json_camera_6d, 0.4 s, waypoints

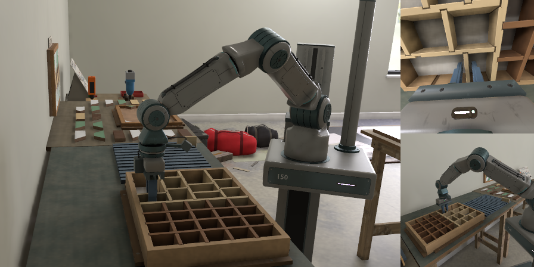R -128 169 1140, -5 96 27, 26 27 -93, 21. Base. Camera 502, 5 -96 -26
{"arm": {"position": [-0.128, 0.169, 1.140], "rotation": [0.965, -0.023, 0.261, 0.257, 0.270, -0.928], "gripper": 0.021}, "base": [0.000, 0.000, 0.000]}

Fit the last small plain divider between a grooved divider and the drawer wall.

{"arm": {"position": [-0.121, 0.113, 1.160], "rotation": [0.965, -0.023, 0.261, 0.258, 0.270, -0.928], "gripper": 0.021}, "base": [0.000, 0.000, 0.000]}
